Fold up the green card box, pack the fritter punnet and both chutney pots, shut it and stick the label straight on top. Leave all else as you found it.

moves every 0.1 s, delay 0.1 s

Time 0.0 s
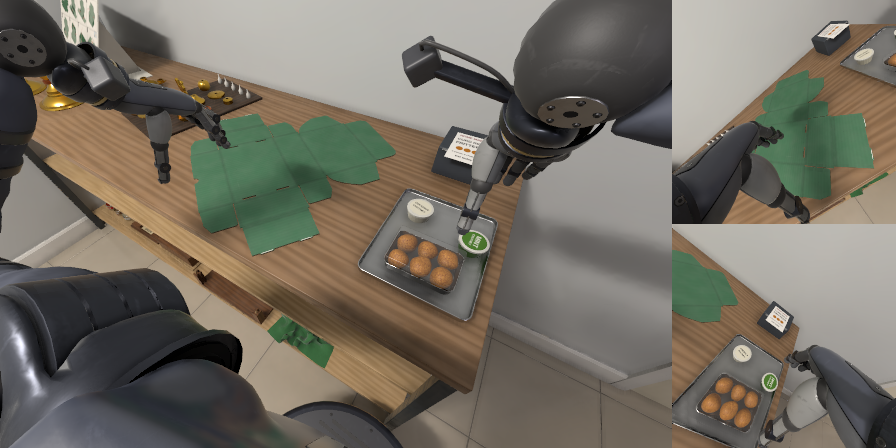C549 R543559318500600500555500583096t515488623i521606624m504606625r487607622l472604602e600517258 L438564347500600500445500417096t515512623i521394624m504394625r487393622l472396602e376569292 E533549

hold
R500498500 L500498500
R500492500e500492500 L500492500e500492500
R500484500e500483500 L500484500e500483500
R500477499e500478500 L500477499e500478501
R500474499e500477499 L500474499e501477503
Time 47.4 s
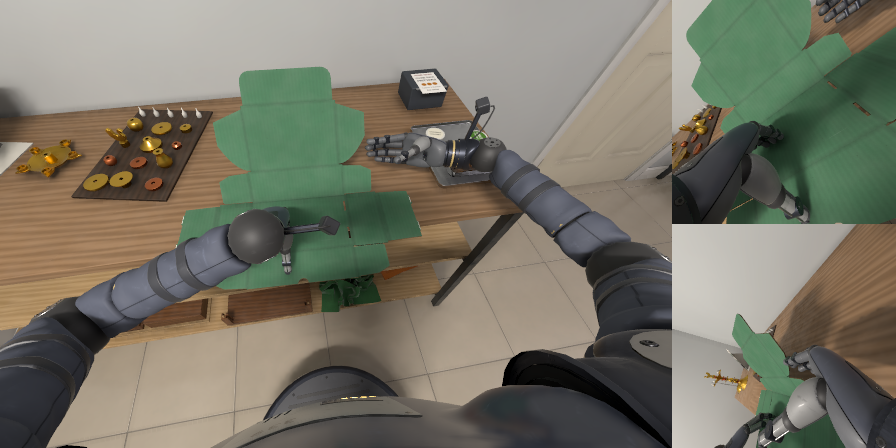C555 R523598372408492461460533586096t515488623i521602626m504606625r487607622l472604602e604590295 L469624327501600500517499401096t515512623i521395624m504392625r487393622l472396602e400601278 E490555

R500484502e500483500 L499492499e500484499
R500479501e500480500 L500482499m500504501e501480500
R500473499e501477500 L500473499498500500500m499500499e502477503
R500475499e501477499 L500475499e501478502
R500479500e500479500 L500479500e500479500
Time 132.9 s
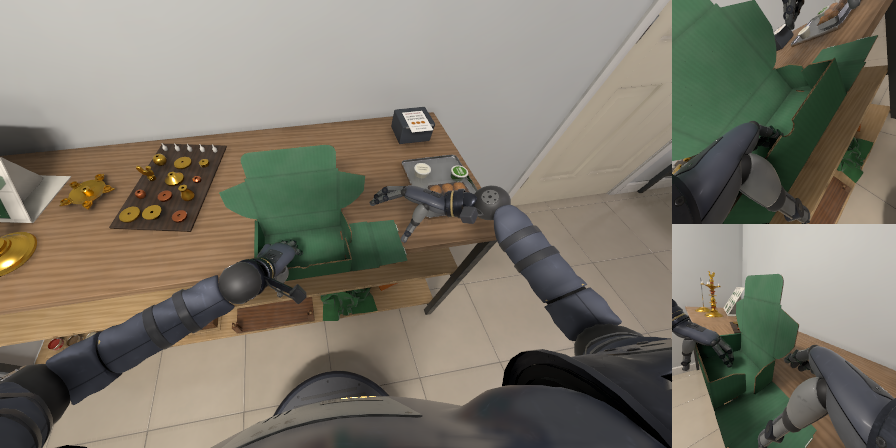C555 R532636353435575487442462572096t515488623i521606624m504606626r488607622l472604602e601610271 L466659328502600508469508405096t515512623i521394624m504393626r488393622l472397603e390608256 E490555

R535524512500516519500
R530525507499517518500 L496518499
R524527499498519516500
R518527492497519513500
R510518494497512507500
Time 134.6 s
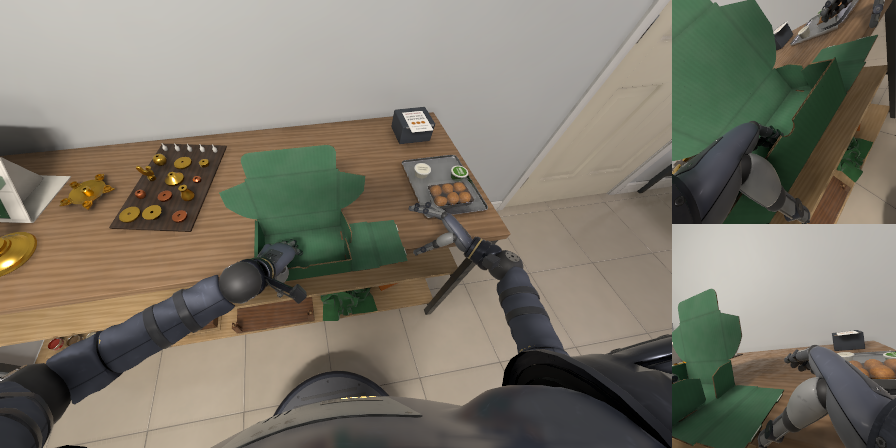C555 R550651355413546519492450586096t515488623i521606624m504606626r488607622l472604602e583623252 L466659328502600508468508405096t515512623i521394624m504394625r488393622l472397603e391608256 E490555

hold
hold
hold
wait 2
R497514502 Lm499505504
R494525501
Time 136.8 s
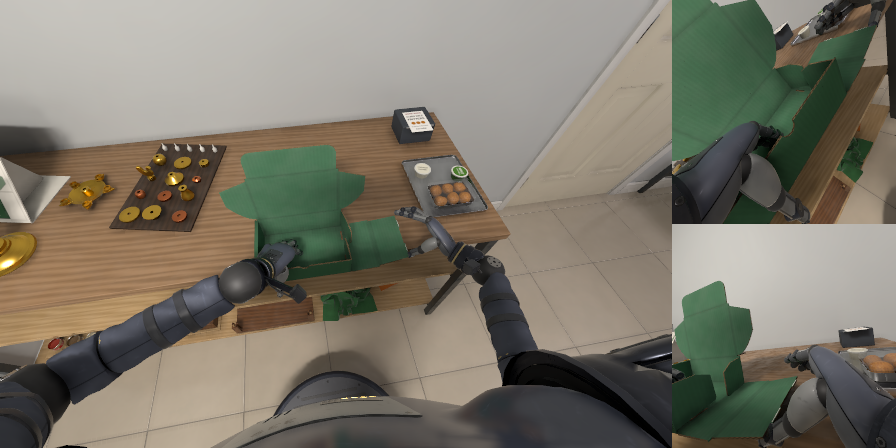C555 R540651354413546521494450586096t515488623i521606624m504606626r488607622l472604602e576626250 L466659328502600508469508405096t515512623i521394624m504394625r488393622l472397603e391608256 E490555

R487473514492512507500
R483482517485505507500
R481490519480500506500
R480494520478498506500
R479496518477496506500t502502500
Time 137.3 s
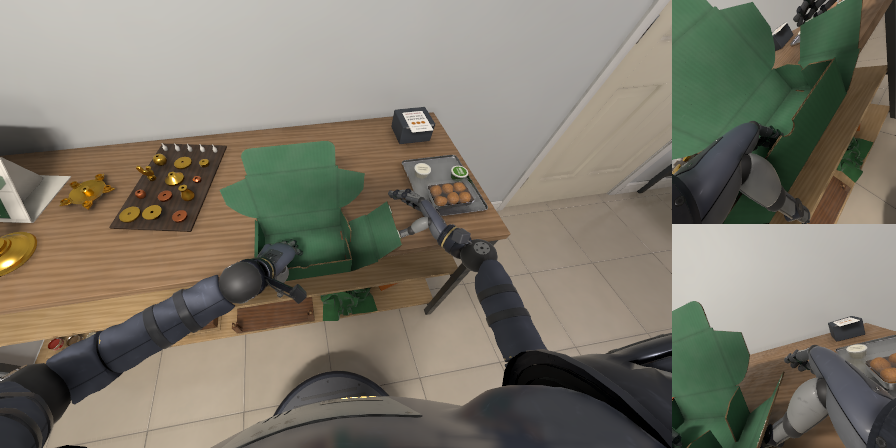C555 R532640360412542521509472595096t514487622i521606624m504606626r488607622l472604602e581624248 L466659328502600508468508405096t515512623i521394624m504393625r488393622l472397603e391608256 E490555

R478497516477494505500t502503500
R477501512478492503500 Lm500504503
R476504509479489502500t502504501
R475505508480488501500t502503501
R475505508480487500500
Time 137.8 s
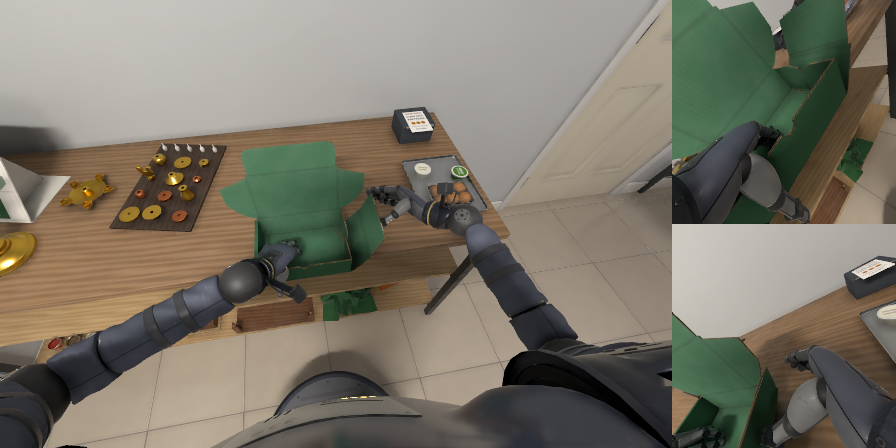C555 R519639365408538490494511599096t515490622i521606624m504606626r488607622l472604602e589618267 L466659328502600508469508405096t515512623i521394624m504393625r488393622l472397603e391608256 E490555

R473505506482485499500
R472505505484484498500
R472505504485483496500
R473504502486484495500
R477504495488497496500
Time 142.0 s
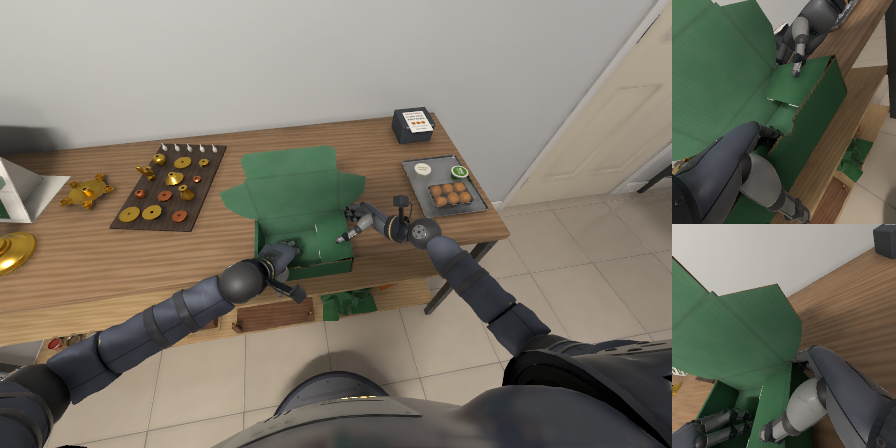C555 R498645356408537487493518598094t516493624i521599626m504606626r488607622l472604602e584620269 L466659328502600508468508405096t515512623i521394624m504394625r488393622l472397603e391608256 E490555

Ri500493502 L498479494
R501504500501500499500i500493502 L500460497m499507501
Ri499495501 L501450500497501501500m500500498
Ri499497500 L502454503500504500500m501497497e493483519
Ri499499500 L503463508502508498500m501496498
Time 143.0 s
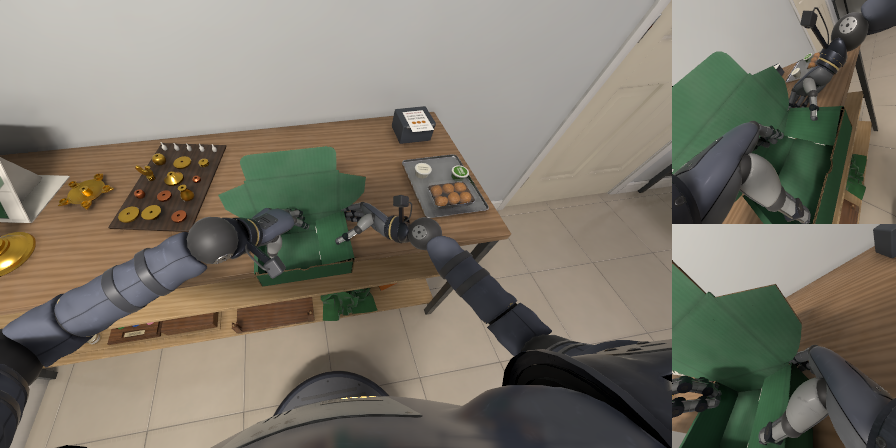C556 R498645355408537487493518598095t515491623i520596627m504606626r488607622l472604602e584620268 L470633334510599512444516419096t515512623i521394624m504394625r488393622l472397603e384596265 E490555

L511499517509522490500
L510502512508520490500
L509503509506517491500e500490510
Ri500500499 L509504507505516491500e507502507
L511504507505517491500e514515503
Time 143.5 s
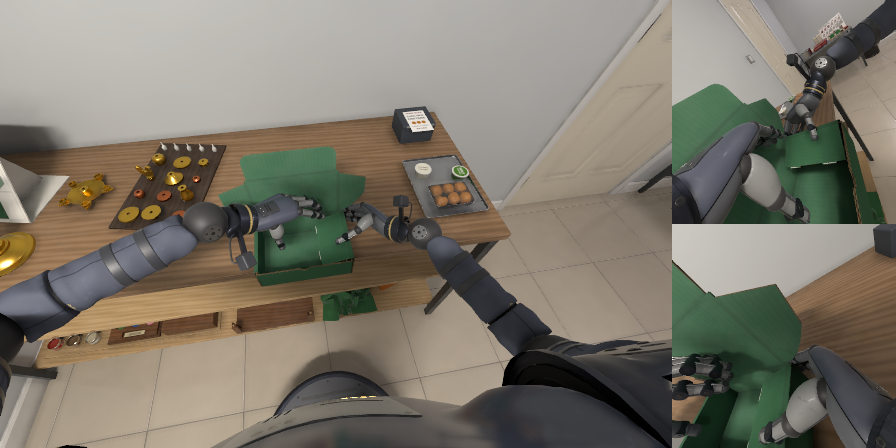C556 R498645355408537487493518598096t516491623i521598626m504606626r488607622l472604602e584620268 L476632342532593519423537449096t515512623i521394624m504394625r488393622l472397603e382589270 E490555

Ri500501500 L512505507505518490500e523528499
Ri500506499 L512511504505519489500e531535497
Ri500507499 L512519501505519487500e535534498
L508516499504513490500e526522500
Ri500503499 L503507499502505495500e511508500
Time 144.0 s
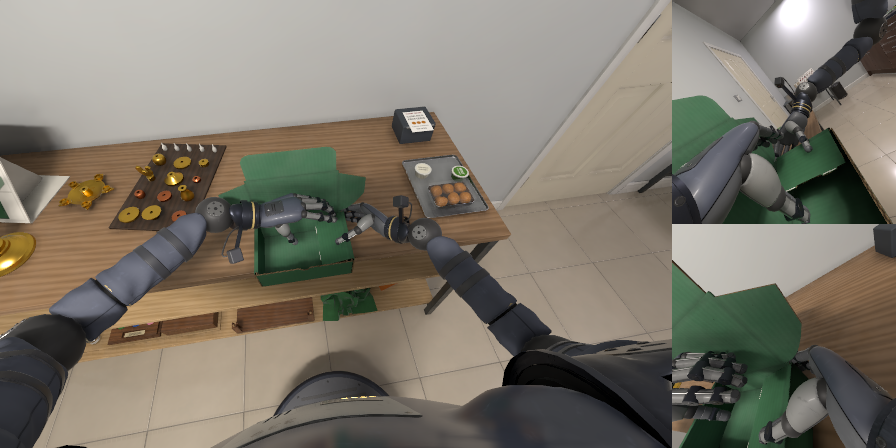C556 R498646355408537487493518598096t516491623i521602625m504606626r488607622l472604602e584620268 L483637345555583512420556480096t515512623i521394624m504394625r488393622l472397603e395602271 E490555

L500501500501501499500
hold
hold
hold
Rt493502499
hold
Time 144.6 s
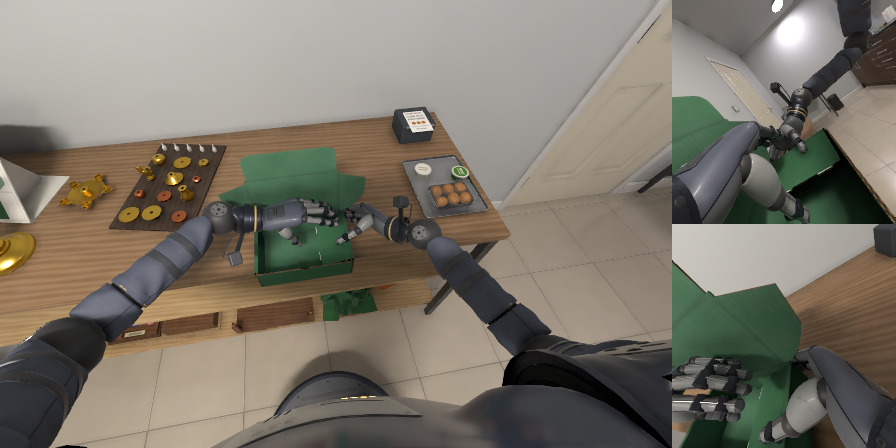C556 R498646355408537487493518598096t516491623i521605624m504606626r488607622l472604602e584620268 L484639344559580511422560485096t515512623i521394624m504394625r488393622l472397603e398605271 E490555

Rt495504501i500497501m500498500r500498500l500499501 Lt500495501i500504501m500502500r500502500l500502501
R501503502t498515502i500486501m500490500r500490500l500493504 L498507500500500499500t500490502i500509502m500510500r500510500l500508504
R501503503t499517502i500485501m500488500r500488500l500491504 L496516499500500498500t499490501i500509501m500512500r500512500l500505503
R500502505t498515501i500488500m500489500r500489500l500492504 L494522498501499497500t499493500i500506500m500511500r500510499l500505502
R500502505t496511500i500505500m500489500r500502500l500492503 L493523498501499496500t500495500i500504500m500505500r500503499
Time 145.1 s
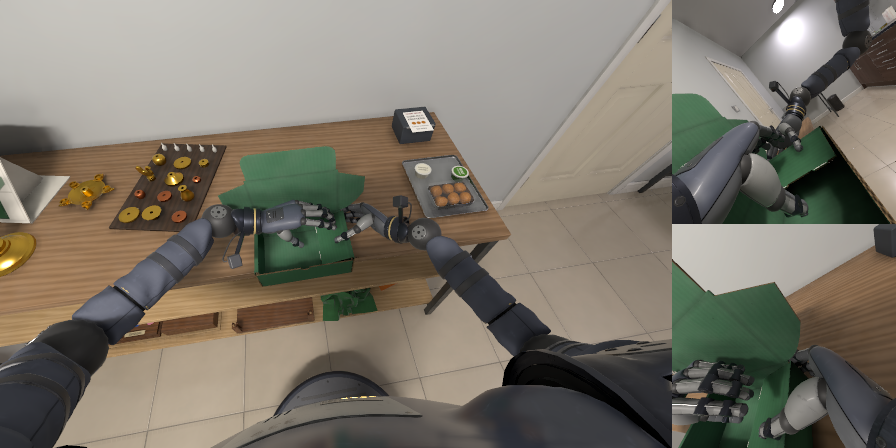C556 R498646355408537487493518598083t518498625i521594625m504598626r488600622l472598606e584620268 L483642344560579512422561485087t515504624i521402626m504402625r488401622l473404607e399606269 E490555

R500502504t495511500m500502500r500505500l500489503 L495520499t500498500i500501500m500501500r500503500
R501502504t495504500i500497500m500500499r500501500l500495502 L499516499500500499500t500491501i500505501m500502500
R502500507497497499500t497520499i500483500m500496499r500498500 L500513500500500499500t500499500i501500500m500501500
R502498509492494498500t498534495i500475499m500489499r500496501 L499513500500500499500t500494500i500502500m500502500
R503496511488493497500t499542491i500476498m500487500r500494501 L499510500t500504499m500501500
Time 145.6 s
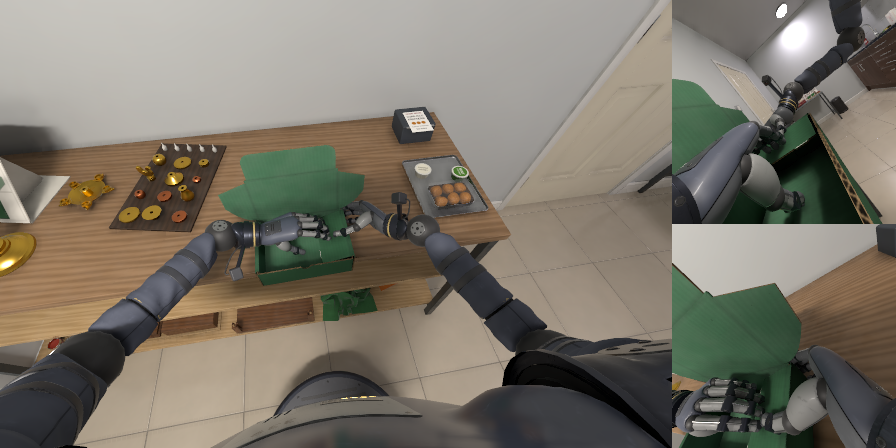C556 R497646357408537484491520598070t519507625i521590626m504594625r488599622l472589609e583620271 L481651343564576513426565485073t515495625i521407626m504407625r488407622l473406607e404611267 E490555

R504495511487492497500t499530492i500481498m500491500 L500509500500500500500m500501500
R514494512489494498500t499522491i500476495m500483498r500497500l500492500 Lt499509500
R527494513491499498500t498506498i500482496l500484500 Lt498511500
R530498505489505499500t497496502i500488498m500489499r500500499l500483499 Lt498512500
R523503494485510499500t496489505i500495500r500501499l500488499 L499508500t497513499
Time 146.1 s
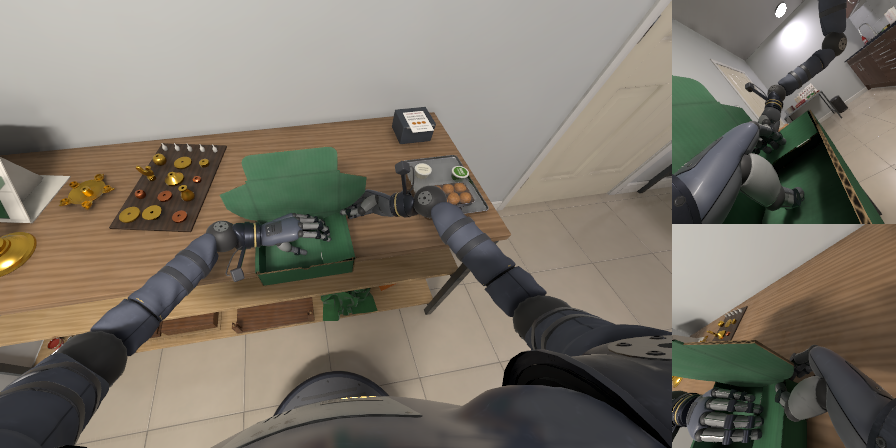C556 R503642362412535468484540590008t520547616i521567624m504574624r488594623l472580610e585614283 L482652344563577513425564485070t517492625i521407626m504407625r488407622l473406607e404611267 E490555

R513505486483513499500t497472507i500513502m500504502r500482499l500503500 Lt496515498
R510505485483514499500t498472505i500518502m500510502r500486500l500511500 Lt496516498m499502501
R506504488488511500500 Lt496517497
R502502495 Lt496518497
R500501500 Lt495519497
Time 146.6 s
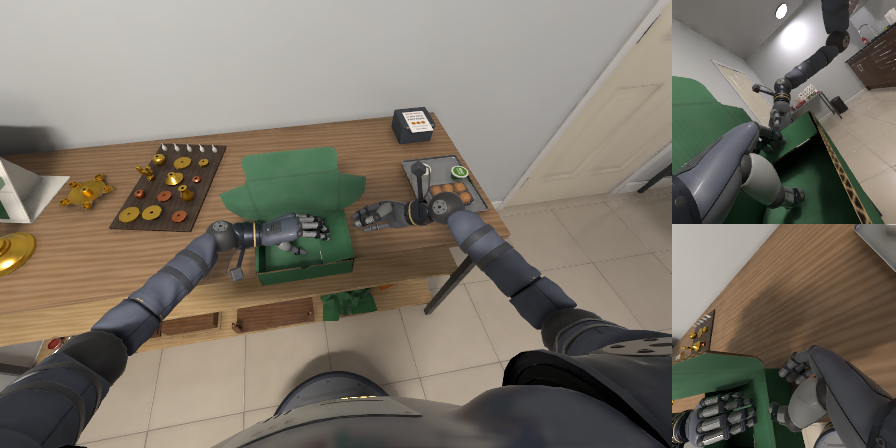C555 R510644357407529479502563578045t515518624i521577625m504578625r488580622l472580609e593613277 L481652344563576513425565485070t517493625i521408626m504408625r488407622l473406607e404611268 E490555

Lt495519497
L499501501500500500500t495520496
Lt495521496
Lt496519496
Lt496515496m500499500
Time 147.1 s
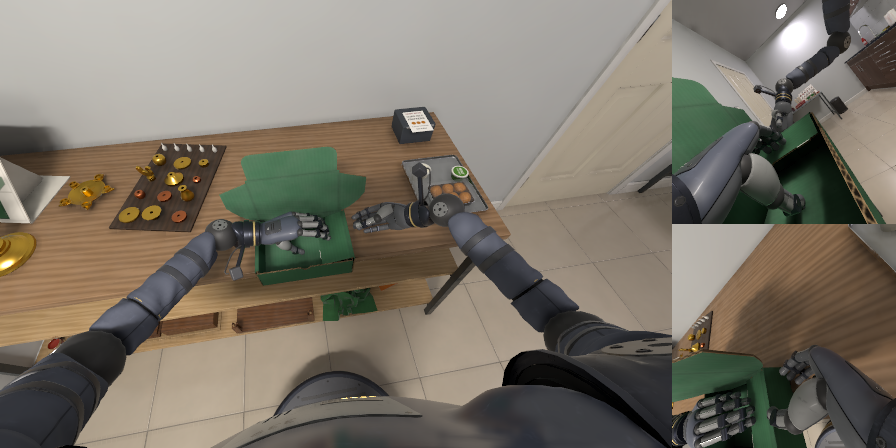C556 R510644356407529479503564577050t515515624i521579625m504579625r488580622l472581609e593613276 L481651344564576513425565485077t515500624i521408626m504409626r488407622l473406607e403611267 E490555

Lt497513496m500499499
R499501499500501500500 L498507501t499500500i500502500m500501499
R499502484500508500500 L497512500t501489502i500506501m501503500
R498501468501515500500 L497518499500500500500t501481501i500510500m500506500
R490499472501512500500 L500517498t500487500i500508500m500505500
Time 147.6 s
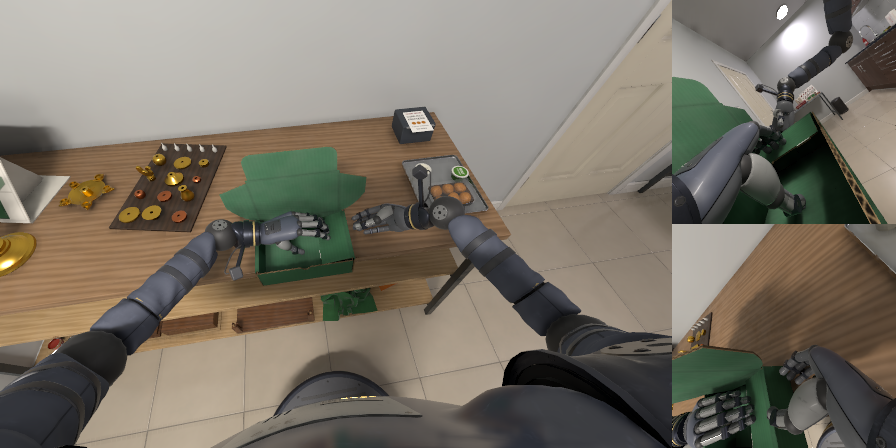C556 R510644354406529484506564577050t515515624i521579625m504579625r488580622l472582609e595613272 L481651344564576513426565485073t516497625i521409626m504408625r488407622l473406607e404611267 E490555

R481499487 Lt500495500i500504500m500502500
R483501499 Lt499513499i500493499m500496500
Li500492499
R496501500 Lt499515499i500491499
Ri500501501 Lt499517499i500497500m500498500
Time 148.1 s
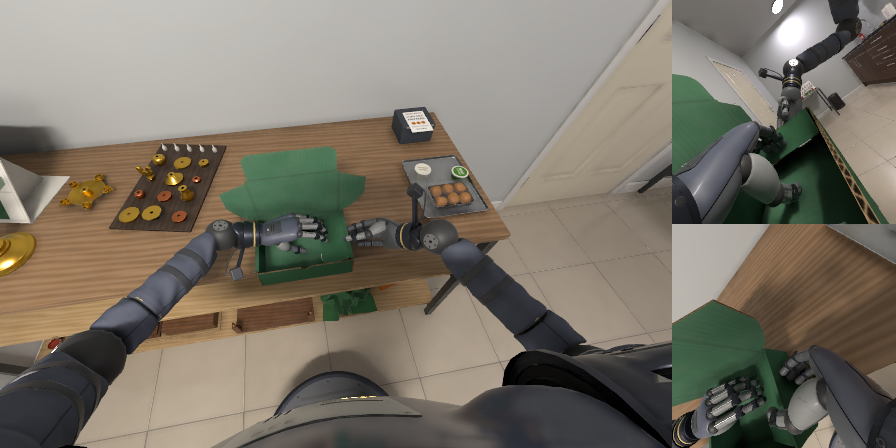C556 R505644347405530495515563576049t515515624i521579625m504579625r488580622l472582609e594616264 L480653344561578514423562485062t516486625i521409625m504409625r488407622l473406607e403610268 E490555

Lt499519498i500501500
Lt499520498m500498501
Lt499522498
L501512498499500498500t499523498
R495502501 L502514499498500504500t499524497
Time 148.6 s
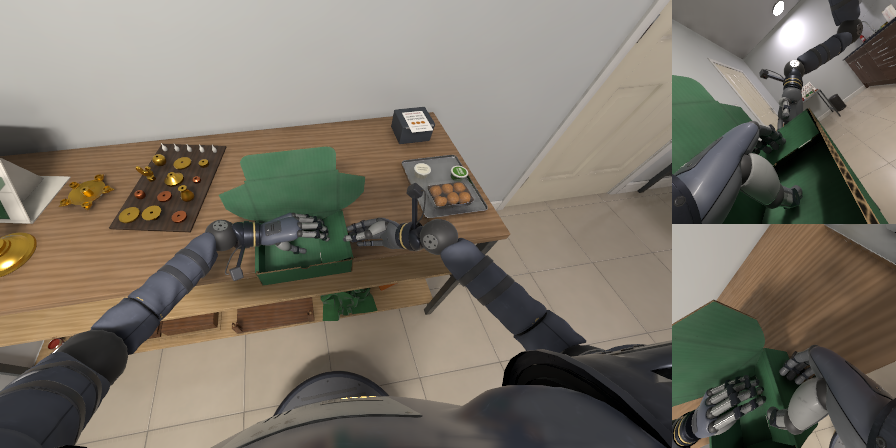C555 R505644347405530495515562577050t515515624i521579625m504579625r488580622l472582609e593616264 L480653344562577513424563485067t515489625i521407625m504407625r488407622l473406607e404611268 E490555

Ri501500500 L504516499497500511500t500526496m501499500
L505517500496500514500t500528495
R494502502 L505519500496500515500t500529494
L504520499496500515500t500530494e498488514
R493502502500498501500 L502521499496500516500i500500501
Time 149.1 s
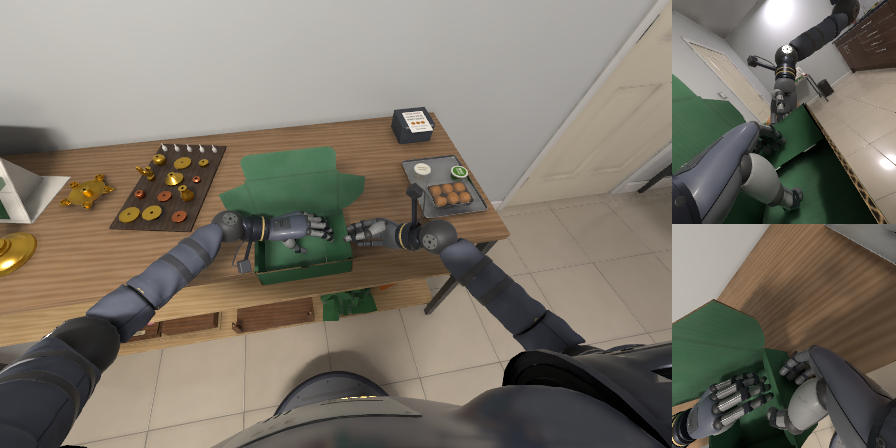C555 R505644347405530495516562577050t515514624i521579625m504579625r488580622l472582609e593616264 L482654345546588510413547483070t515492624i521407625m505407625r488407622l473406607e401606273 E490555

L501522499496500516500t501526495i500501501m499501500
R494501502 L500523499496500515500t502523495
R495501502 L501523499496500515500t502519496
L503523498496500513500t501512497i500498500
Ri500496500 L503520498497500507500t501507498m500492500
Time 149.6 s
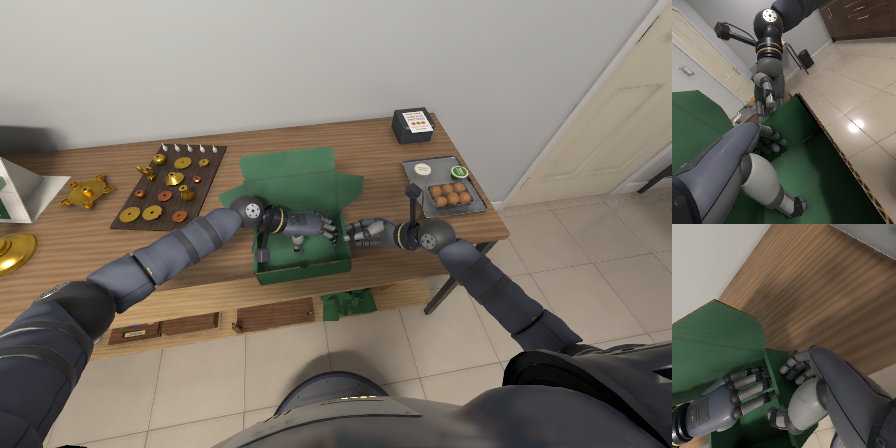C555 R504644347405530495515562577052t515514624i522583625m504579625r488580622l472582609e593617265 L484656346518598505404519480076t517504623i521410626m504415625r488407622l473406607e402597284 E490555

Ri500494500 Lt500503498i500495499m500487500
Lt500501499m500485500r500498499
Ri500493500 L503515497t499499500i501494499m501483500
Ri500492500 Li501494499m501482499r500498499
L504514497t498500501m501481499r500498500
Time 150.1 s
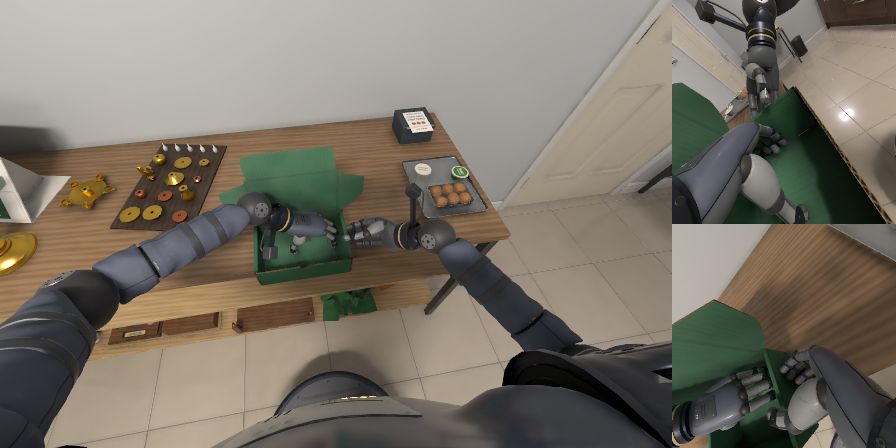C555 R505644347405530495516562577052t515514624i521583625m504579625r488580622l472582609e593617265 L484658346510599503403511478083t517511620i521410626m504416625r488408621l473406607e403595286 E490555

Ri499491500 Lt497503501i500487499m501473498r500492500l499495498
R494501500i499490500 L506514497500502498500t497508500i500479496m501463495r500484500l499490495
R493501500 L507514498500502498500t498507500i500478495m501460493r500483499
R491502499i500489500 L508514498500502498500t499503500i500482493m501462490r500487498
R491501499 L506512498500501497500t500496502i500495498m501471490r500497500l500498499
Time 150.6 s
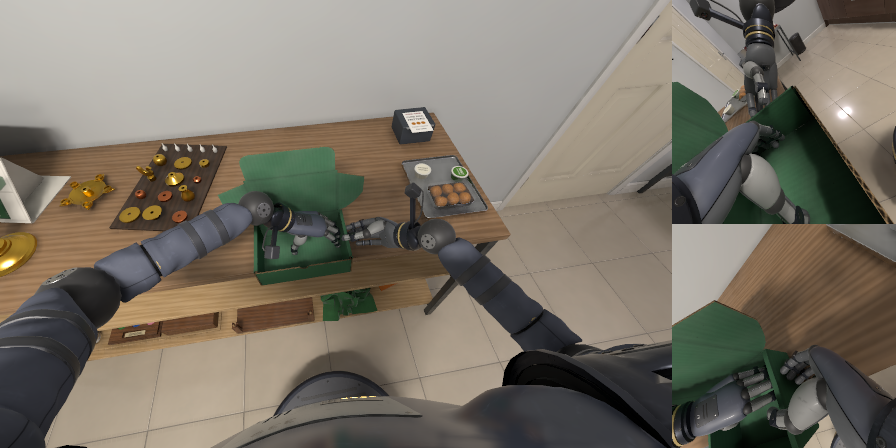C555 R504644348405530496516562577051t515514624i520581626m504579625r488580622l472582609e592617264 L484659346508600503403508478096t515517620i521393623m504398626r488393621l472398603e404595287 E490555

R490501498i501491499 L509510497t500493503m501472490r500503501
R489501498i501490499 L510510497500502497500t500491503i500498499r500504501
L511510498t501489503i500501500m501473489
R488501498 L513510498t501488504i500503501
R487501498i502489499 L514510498499502497500t501486504i500505502
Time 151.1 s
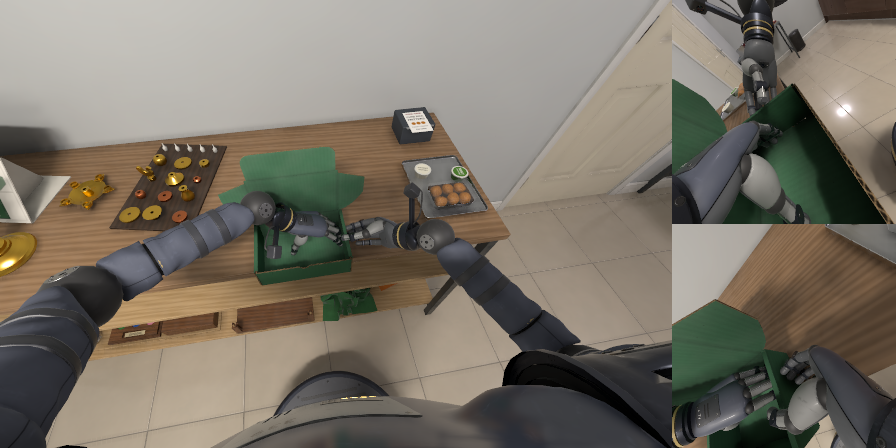C555 R504644348405531497517562577051t515514624i520581625m504579625r488580622l472582609e592617264 L484659346506600503403506478096t514519620i521390622m504394627r488393622l472396602e404594287 E490555

R486501498 L515510498t501484505i500503502
Lt501482505i500501501
Ri502488500 Lt501481505m500472488
Lt502478506
L513510498500503498500t502477506m500471488
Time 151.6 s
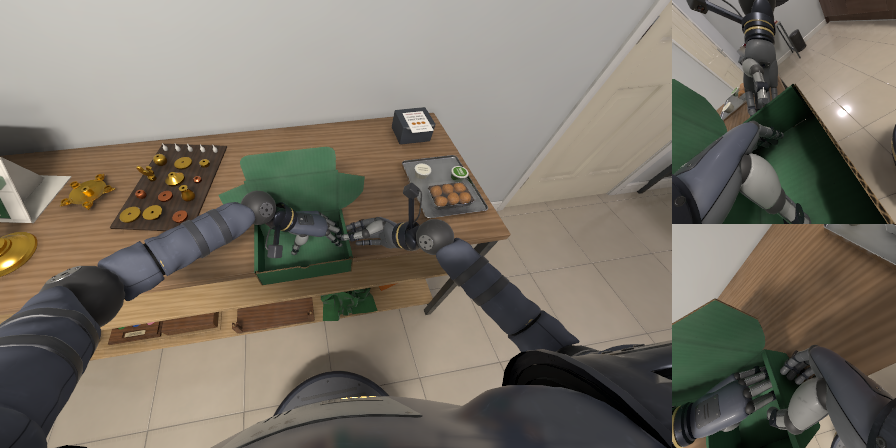C555 R504644348405532497518562577051t515514624i520581625m504579625r488580622l472582609e592617264 L484659347506600502403507477096t514519620i521395624m504396626r488393622l472396602e405594287 E490555

Lt502476506
R486501497i501487500 Lt502475506m501470488
Ri501486499 Lt501474506
Lt501473506
R486502497503495502500 Lt501472506m502471488
R486503496509494501500i501485499 Lt501472506
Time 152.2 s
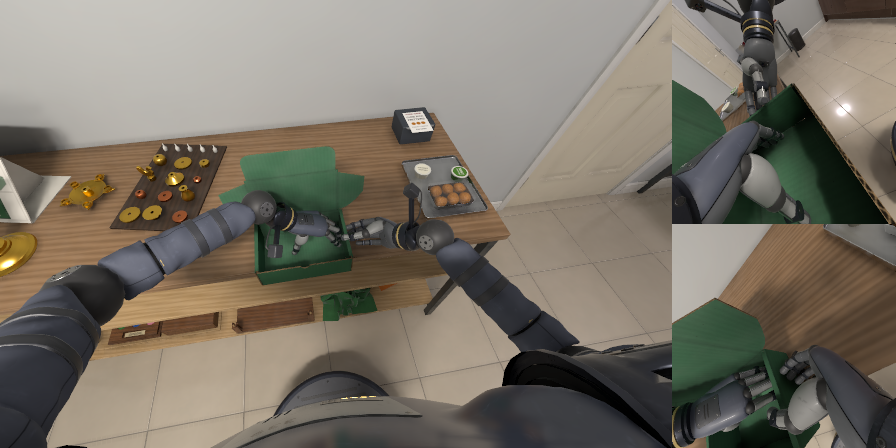C555 R504644348405532498519561577051t515514624i521581625m504580625r488580622l472582609e592617264 L484659347505600502403506478096t515517621i521396625m503395626r488393622l472396602e405594288 E490555

R486504496513493501500
R486505496515493501500
R486505496515494500500i502485499
R486505496515494500500i502484499 Lt501474505
R487506496515494500500t495501500
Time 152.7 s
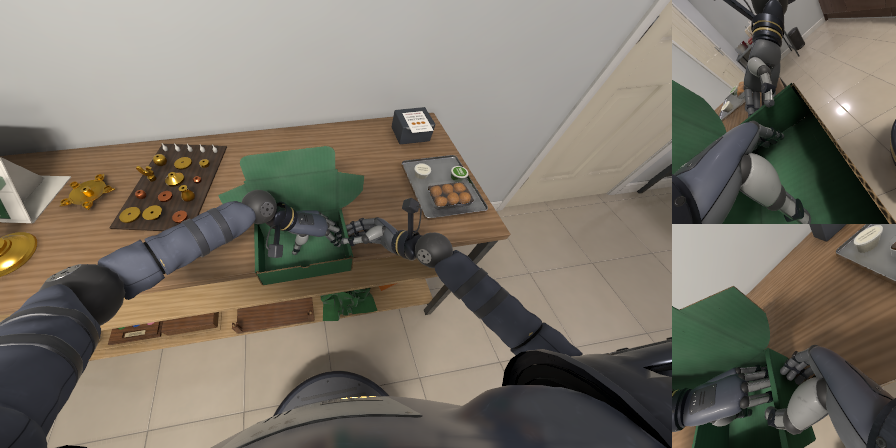C555 R504646348407535503518541589052t519513624i520581625m504580625r488580622l472582609e592618259 L484659347505600502403505477096t515516622i521396625m504394626r488393622l472396602e405594288 E490555

R487506496515493500500
R487508495516493499500t489502500i503483498
R487510495516494498500 Lt501475505
R487511494516494498500i504482498 Lt501476505m503472488
R487513494516493498500t481503500 L514510497t500477505
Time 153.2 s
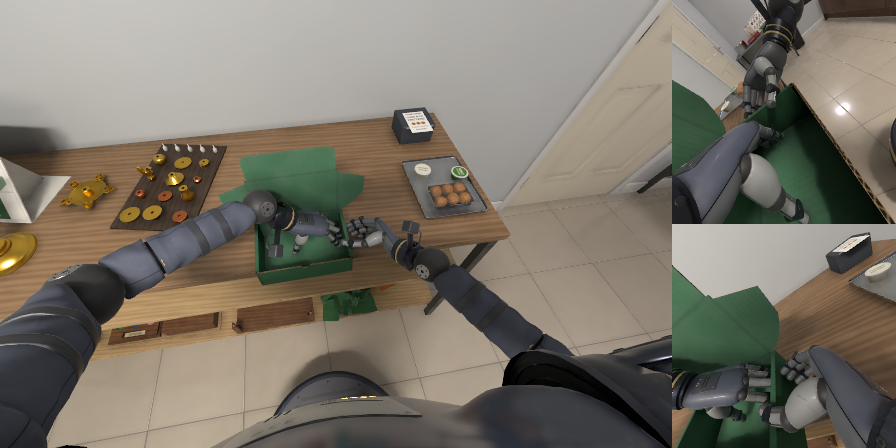C555 R505647348408537510516514598052t529513624i519580625m504580625r488580622l472582609e593618256 L484659347504600502403505477096t515515622i521396625m504394626r488393622l472396602e405594288 E490555

R486514494513493498500t477502500
Rt473501501i504483498 Lt500478505
R488514495t470500500 L510509497t501479505
R490515496t468500500 L505508496500503494500t501479505
R493515496t467500499i503483498 L499507495t501480505
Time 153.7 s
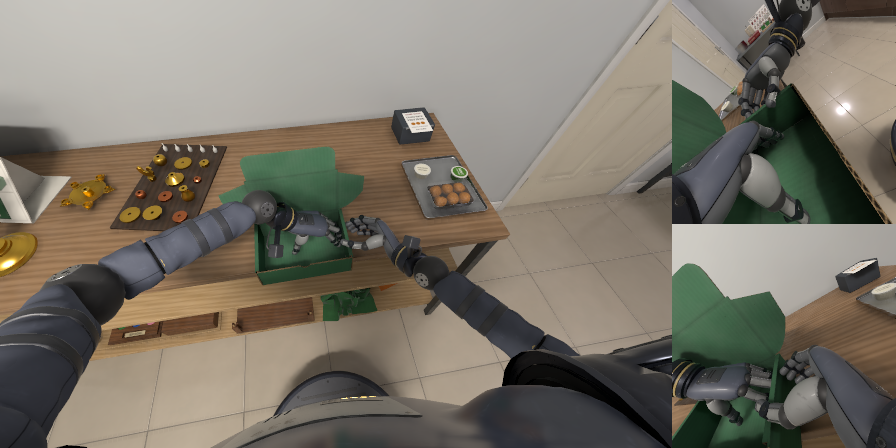C555 R505646348408536514514499599049t535515624i521579625m504580625r488580622l472582609e595617257 L484659347505600502403505477096t514515622i521396625m504394626r488393622l472396602e405594288 E490555

R496515496t466500499 L494507495501503493500t502482504m503474488
R497515496t465501498 L495508496m503478490e493507490
L498510497t503490502m502485493e496507492
R496514496502496497500t464502498i501486498 L501511498500501494500t503493501m501491495e499509492
Rt463503498 Lt503496500m500496497
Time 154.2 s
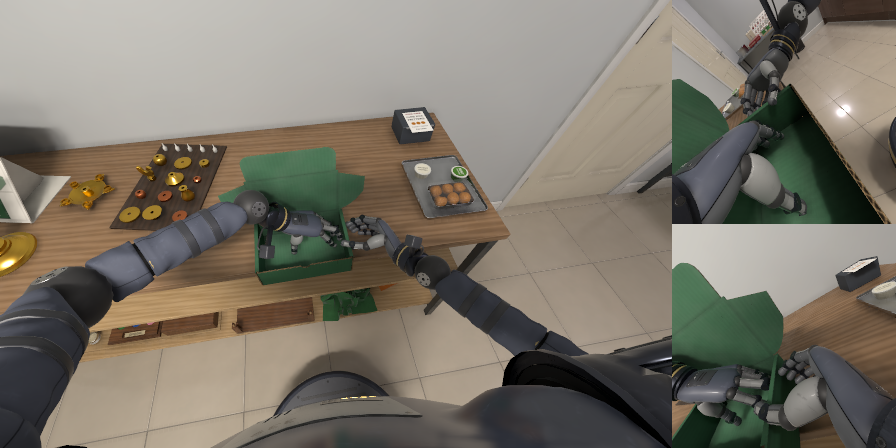C555 R505646348407535513514499599051t534512624i523577625m504580625r488580622l472582609e596616258 L481658346507600503403507478096t514504625i521396625m506377620r488393622l472396602e401593287 E490555

Ri501487498 Lt503497500m499498498
Ri500488499 Lt503497500m498500500
Lt503498500m498502501
Rt465504498i500489499 L501512498500501496500t504500500m498504502
Rt465503497i501489498 Lt504501499m499507503
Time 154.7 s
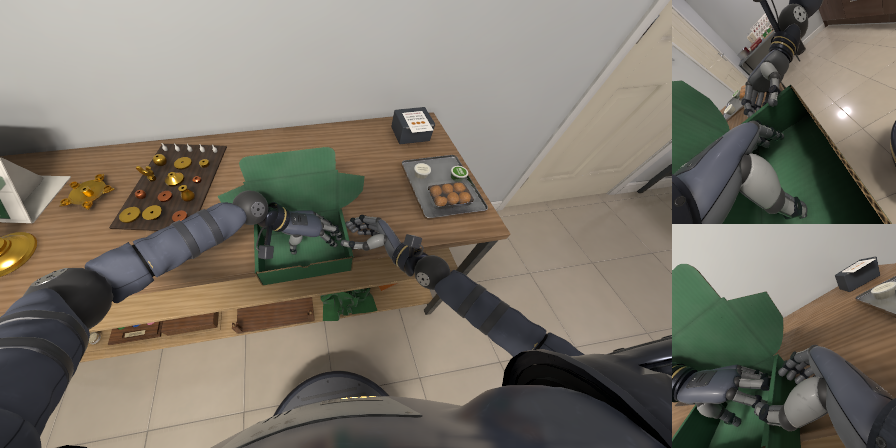C555 R505646348407535513514499599051t533512624i522577626m504580625r488580622l472582609e596616257 L481658346508600503403509479096t514507623i521396625m505381621r488393622l472396602e401594286 E490555

Lm499508503
Ri501490498 Lm500509503
Lt504499500
Lm500504501
Ri501491499
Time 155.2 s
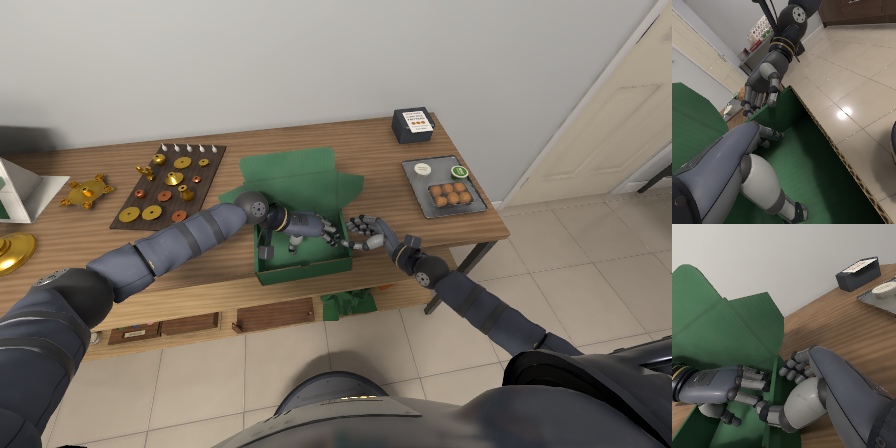C555 R505646348407535513514499599050t533513623i521577625m504580625r488580622l472582609e596616257 L481658346509600503403509480096t515510622i521396625m504392625r488393622l472396602e401594286 E490555

hold
Ri502491499
Rt465502499
Rt465501499i502492500
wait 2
Ri502492499
hold
Ri502493499
hold
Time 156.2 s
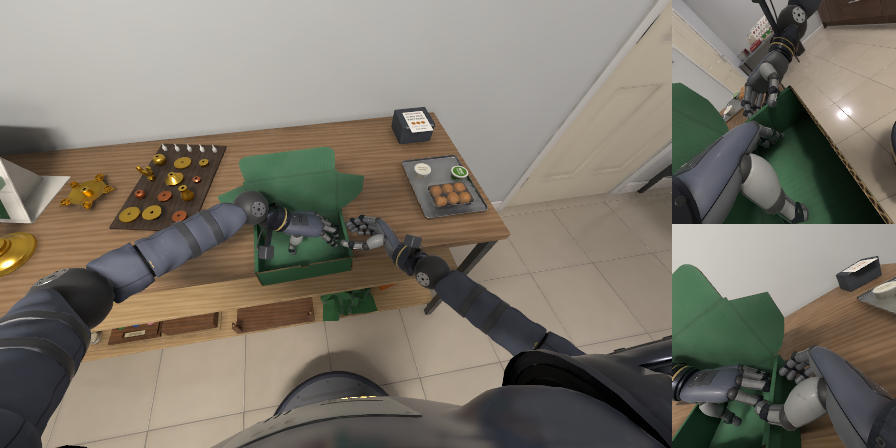C555 R505646348407535513513499599051t533513624i521578625m504580625r488580622l472582609e596616258 L481658346509600503402509480096t515510622i521396625m504393625r488393622l472396602e401594286 E490555

hold
hold
Rt465500498i502494500
hold
Rt465500497
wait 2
Rt465499498
Ri502495500
hold
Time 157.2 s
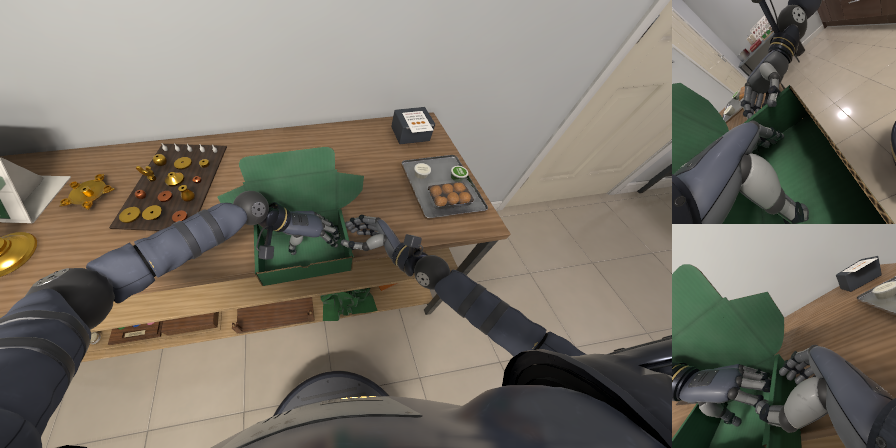C555 R505646348407535513513499599051t533513624i521578625m504580625r488580622l472582609e596616257 L481658346509600503403509480096t515510622i521396625m504393625r488393622l472396602e401594286 E490555

hold
Rt464499498
Ri502496500
Rt464498498
hold
hold
Ri502497500
hold
hold
Rt464498498
Ri502498500
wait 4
Rt464497498i502498500
hold
hold
Ri502499501
hold
hold
hold
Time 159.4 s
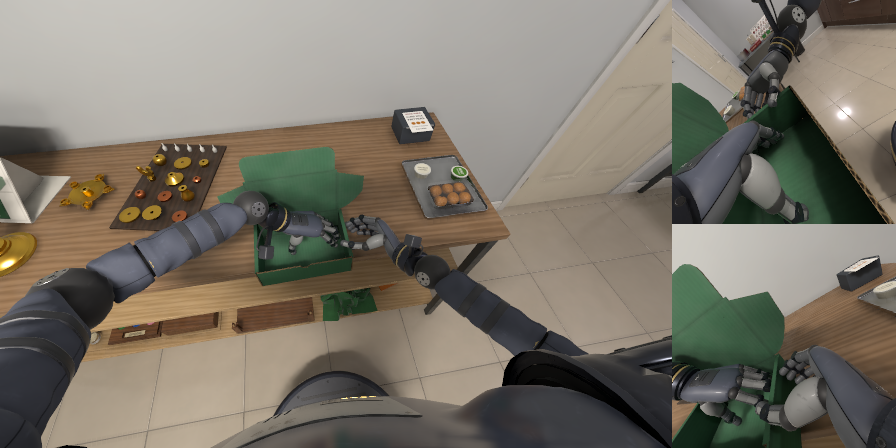C555 R505646348407535512513499599051t533513624i521579625m504580625r488580622l472582609e596616258 L481658346509600503402509480096t515510622i521396625m504393625r488393622l472396602e401594286 E490555

hold
Rt464496497
hold
Ri502500500
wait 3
Rt464495498
hold
Ri503500501
hold
hold
Ri503501500
Rt464495497
hold
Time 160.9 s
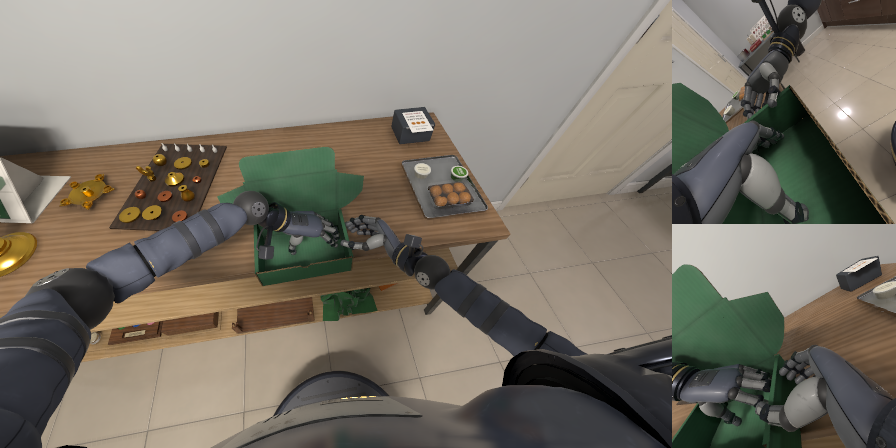C555 R505646348407535513513499599051t532513624i521579625m504580625r488580622l472582609e596616258 L481658346509600503403509480096t515510622i521396625m504393625r488393622l472396602e401594286 E490555

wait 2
Rt464494498
hold
R498515497501496497500t463488497i502506501m500506500r500507500l500507500
R499510498496496497500t461478495i503517500m500515500r500515500l501511499
R499504498491496498500t460468490i503528498m500522500r500521500l501515496
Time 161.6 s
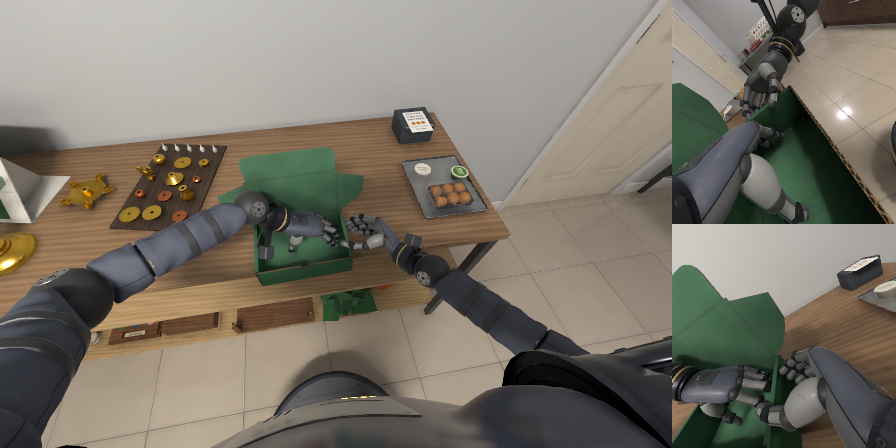C555 R505646348407535511513501599057t530510624i522582626m504582626r488583622l472586609e596615258 L481658346509600503402509480096t515510622i521396625m504393625r488393622l472396602e401594286 E490555

R500500499488496499500t462466485i502528495m500521500r500520499l501513495
R503497501487497499500t468476484i498512498l499511494
R506493503488498500500t476488487i497500500r500506499
R509489502489498499500t483493490i497495502r500502500 L499508496500499497500
R517487501490495491500t490496494 L496491496500496495500
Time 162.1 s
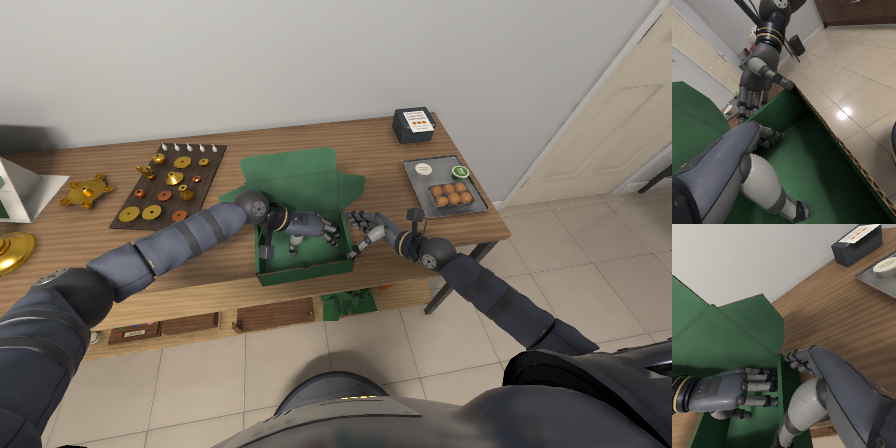C556 R505642347407536501510525596096t494477613i522608623m504606626r487606621l472601604e598614261 L482657345509600503403509479096t517509622i521396625m504393625r488393622l472396602e402594285 E490555

R523486503493493482500t512507508 L492471497501492493500
R523487510500491477500t521511512 L489455499503486492500t499502501
R521489517506490476500t521511510 L489454496502483494500t497503501
R520490518510488479500t515507505 L493463492502481495500t497503500
R520491515511485484500 L497475488503479495500
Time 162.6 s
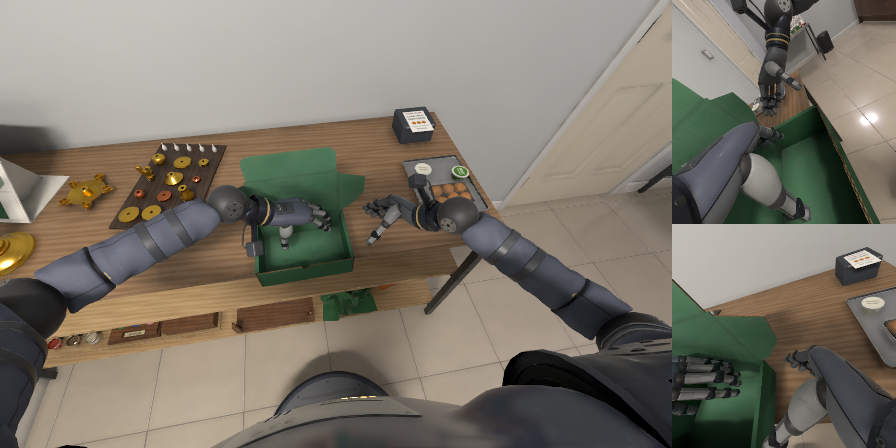C556 R517636351426566489507524597096t510486622i521606624m504606626r487607621l472601604e607604272 L478640343517598508411519459096t516511623i521396625m504393625r488393622l472396602e390589279 E490555

R519491511512481488500 L501486483504478495500
R517491507514479492500 L503492481504477495500
R516491505514478494500 L503494480504476495500
R516491505513477493500 L503495481504476495500
R516491505513477493500 L505499484506477495500
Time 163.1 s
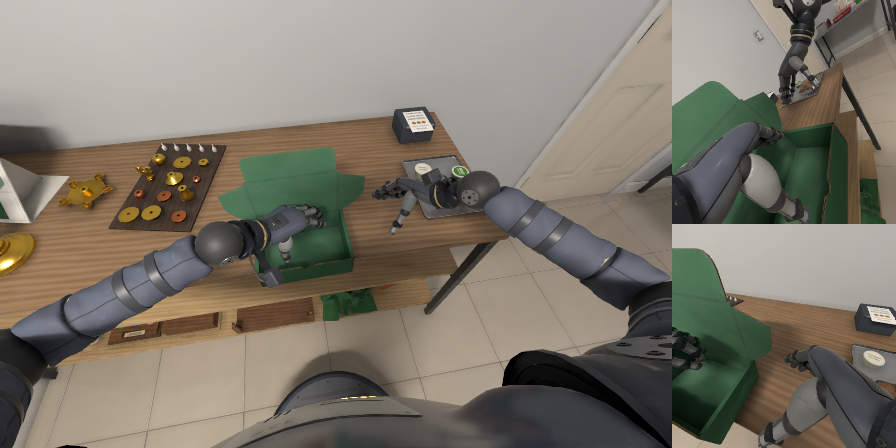C556 R528632356445582483473502596096t515488623i521606624m504606626r487607621l472601604e613592280 L478633334519595523437530428096t515512623i521396625m504393625r488393622l472396602e385598265 E490555

R517492504514477493500 L507504486508477495500
R517492504514477494500 L510509488511478495500
R516492504513479494500 L511514490512480495500
R509495502508487496500 L508527495508487497500e529523464
L504537500504495499500e516511478
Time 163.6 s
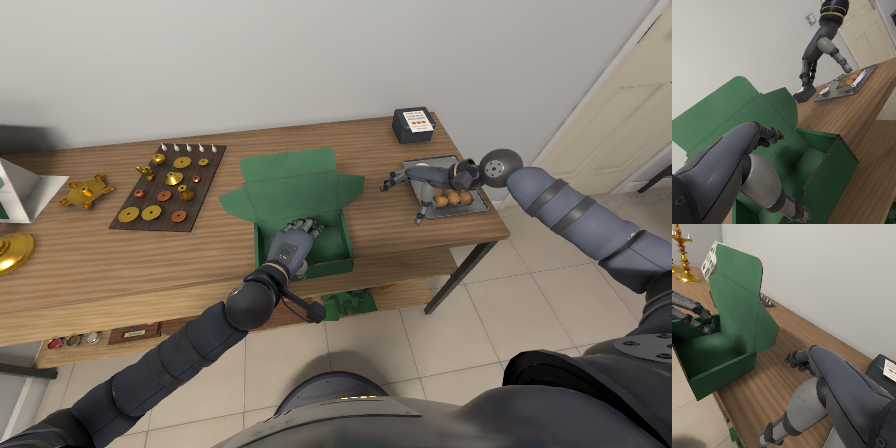C556 R537627358462591485437486576096t515488623i521606624m504606626r487607621l472601604e616586282 L482636329516588545473548417096t515512623i521396625m504393625r488393622l472396602e401619242 E490555

R499501501500499500500 L501528502e507505489
Le503502496
R500500500 L500501500
L500501499
hold
